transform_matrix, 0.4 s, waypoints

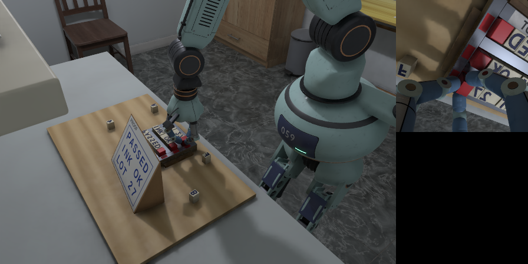R 357 -150 857, 0 -5 -100, -1 -100 5, 13, tips 0 -11 143, 16 5 145, -15 5 145. Base. Camera 723 435 1429, -45 -64 -62, -82 58 0
matrix: 1.000 -0.011 0.004 0.357 -0.011 -0.998 -0.054 -0.150 0.004 0.054 -0.999 0.857; gripper: 0.013; thumb: 0.000 -0.011 0.143; index: 0.016 0.005 0.145; middle: -0.015 0.005 0.145
base: 0.000 0.000 0.000

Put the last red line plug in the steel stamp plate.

matrix: 1.000 -0.010 0.005 0.358 -0.010 -0.998 -0.054 -0.149 0.006 0.054 -0.999 0.851; gripper: 0.000; thumb: 0.000 -0.010 0.142; index: 0.005 0.004 0.140; middle: -0.004 0.003 0.140
